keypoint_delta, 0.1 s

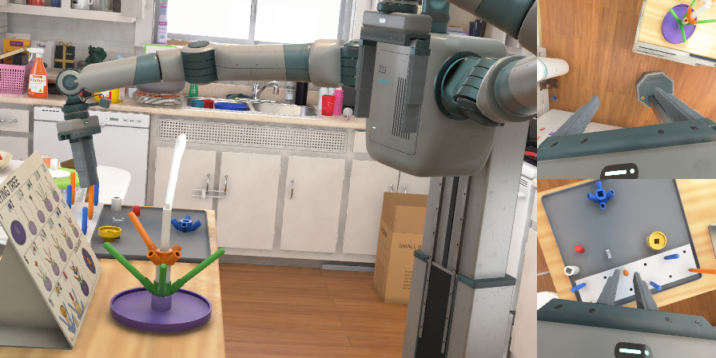R -422 513 2086, 24 97 -9, -35 0 -94, 32. L 202 176 1314, 0 100 0, -42 0 91, 128. Camera 1519, 2 22 98, 100 -9 0

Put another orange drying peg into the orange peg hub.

R508525496499500502499501502 L500500500499500501499500501
